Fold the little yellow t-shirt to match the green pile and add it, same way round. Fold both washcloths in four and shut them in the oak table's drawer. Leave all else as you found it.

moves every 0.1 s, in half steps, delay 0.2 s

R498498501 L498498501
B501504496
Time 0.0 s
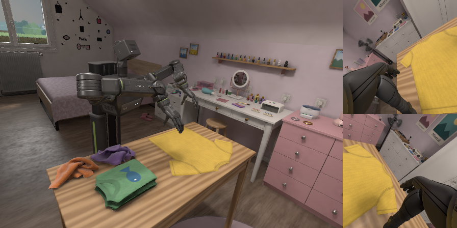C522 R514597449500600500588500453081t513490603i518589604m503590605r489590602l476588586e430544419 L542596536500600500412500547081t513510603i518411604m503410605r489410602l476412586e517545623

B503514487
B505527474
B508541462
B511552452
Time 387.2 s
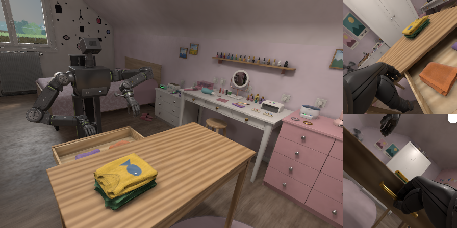C522 R387661518546571447547430447000t513533604i517545603m504546603r490549601l477546592e282636538 L448619533506600493434509575062t512498605i518423605m503423606r489423602l478425592e461562622

R529490467t503524488
R532488464
R533488462e530498481
R535488460e534496479
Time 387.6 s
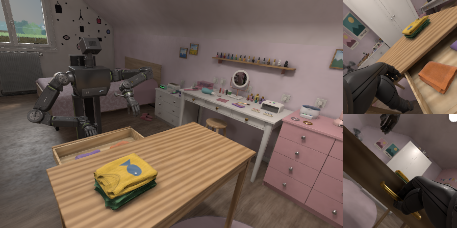C522 R391662515547571447547430447000t513533604i517541602m504543602r490547601l477544591e285637537 L448619533506600493434509575062t512498605i518423605m503423606r489423602l478425592e461563622

R537488459
R538488457
R540488456t503524489
R539488454l500501500
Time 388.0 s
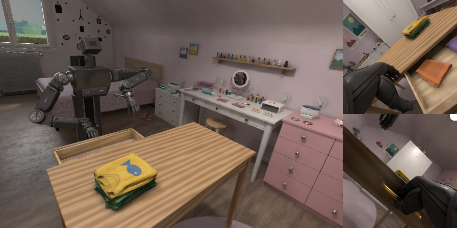C522 R396662510547571447547430447000t513533603i517541602m504543602r490547601l477544591e289637534 L448619533506600493434509575062t512498605i518423605m503423606r489423602l478425592e461562622

R541488454
R541488454
R543488453
R543488453e543494482
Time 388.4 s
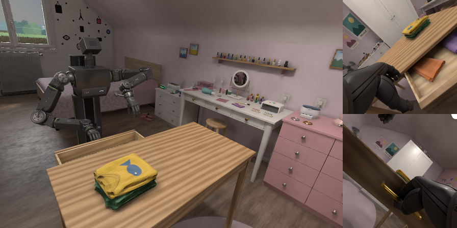C522 R401662503547571447547430447000t512533603i517541602m504543602r490547601l477545591e294637533 L448619533506600493434509575062t512498605i518423605m503423606r489423602l478425592e461562622

R543488451e544492480
R543488451e544490480
R543488451
R543488453
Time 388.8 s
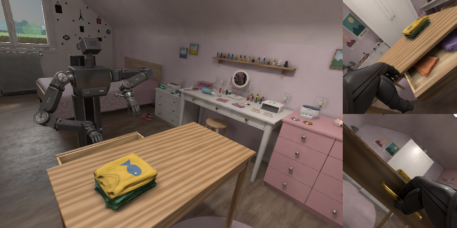C522 R407662496547571447547430447000t512533603i517541602m504543602r490547601l477545591e300637531 L448619533506600493434509575062t512498605i518423605m503423606r489423602l478425592e461562622

R541488454
R541488454
R540488456
R540488456
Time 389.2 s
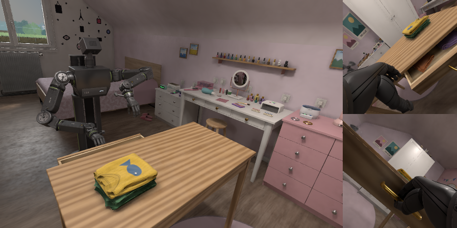C522 R413662490547571447547430447000t512533603i517541602m504543602r490547601l477545591e306637529 L448619533506600493434509575062t512498605i518423605m503423606r489423602l478425592e461562622

R538488457t504523489
R537488459i500496498
R535488460e544484486
R535486462t504522489
